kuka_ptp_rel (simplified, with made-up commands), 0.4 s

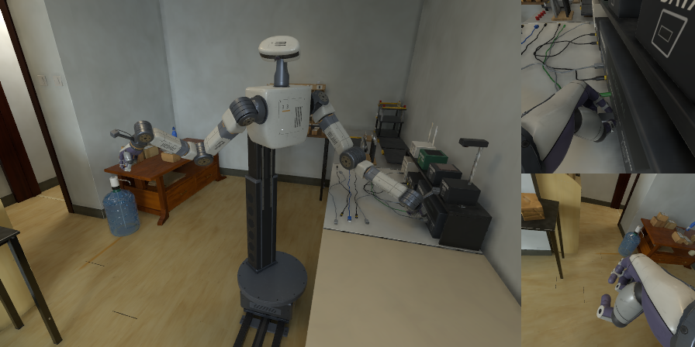R joints -44 15 103 109 8 -105 87, -192 -693 287, 5 -33 -94, -99 -13 0, 11, tips 17 28 106, 17 66 108, 7 43 74, -10 40 66, -21 39 59. L joints 40 6 -10 36 -38 -86 157, 628 416 41, 43 41 -80, 70 -71 1, 2, tips 13 -37 123, 15 -63 126, 7 -45 62, -10 -43 56, -22 -42 51. Torso joints 831. Base. Camera 1029 -828 719, -75 54 -39, 59 81 -1

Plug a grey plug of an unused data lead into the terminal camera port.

R: PTP_REL {A1 -0.01, A2 0.01, A3 0.04, A4 -0.20, A5 0.04, A6 0.15, A7 -0.05}
R: GRIP(11.6)
L: PTP_REL {A1 -1.02, A2 -0.07, A3 0.00, A4 1.85, A5 -0.07, A6 -0.81, A7 -0.30}
L: GRIP(0.0)
L: SET_thumb({thumb_x -2.3, thumb_y 2.2, thumb_z 0.6})
L: SET_index({index_x -0.3, index_y -1.2, index_z 1.0})
